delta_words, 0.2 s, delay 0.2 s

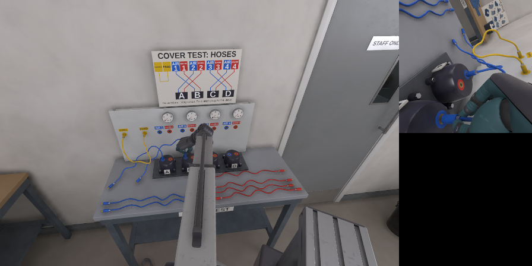R -88 722 821, -5 92 39, -99 0 -12, 11, tips 19 39 121, 17 57 121, 4 73 123, -13 74 119, -27 76 107. Base. Head -64 35. Camera 1696, 0 58 82, 100 0 0

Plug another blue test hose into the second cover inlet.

R down 12 tipaway 0 close 11t508527486i502484494m500500500r500499500l500499500 B500500500
